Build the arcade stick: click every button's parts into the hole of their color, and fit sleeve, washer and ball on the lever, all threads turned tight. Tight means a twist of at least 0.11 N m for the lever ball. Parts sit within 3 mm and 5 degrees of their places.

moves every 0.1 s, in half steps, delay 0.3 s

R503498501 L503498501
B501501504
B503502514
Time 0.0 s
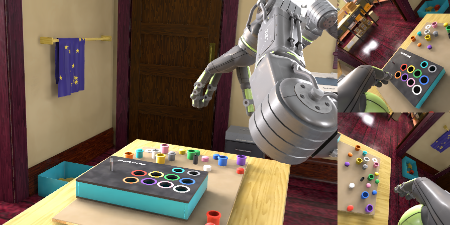C513 R582537538500600500423500563096t515488623i521606624m504606625r487607622l472604602e663513561 L532541455501600499577499436096t515512623i521394624m504394625r487393622l472396602e541527372

B507504527
B510507540
B513509552
B515511562
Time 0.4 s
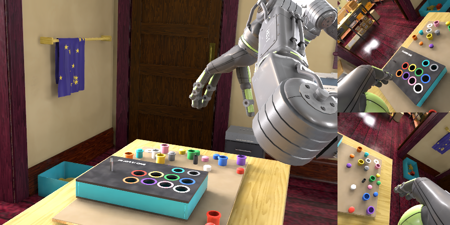C513 R579537536500600500421500561096t515488623i521606624m504606625r487607622l472604602e661513561 L531541452500600499579499438096t515512623i521394624m504394625r487393622l472396602e542527370

L500498496 B517512569
B518513574
B518514577
B518514576
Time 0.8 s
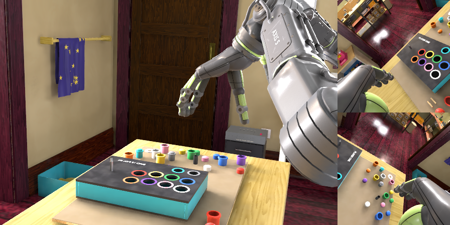C513 R556537523500600500412500548096t515488623i521606624m504606625r487607622l472604602e637513561 L523542432501600499588499452096t515512623i521394624m504394625r487393622l472396602e547527355

B517513572
B516511567
B514510560
B512508550
